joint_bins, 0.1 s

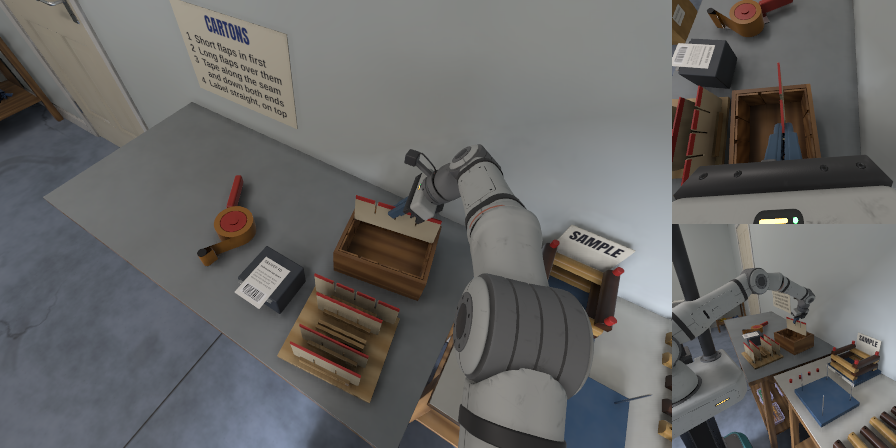R joints -97 63 51 37 65 82, -148 726 174, -56 2 -83, 3 100 0, 2. Torso joints 544. Base. Head 111 53. Camera -103 219 786, -21 56 -80, 93 36 0

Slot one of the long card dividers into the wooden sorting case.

128 131 128 129 125 125 1 128 128 128 128 128 128
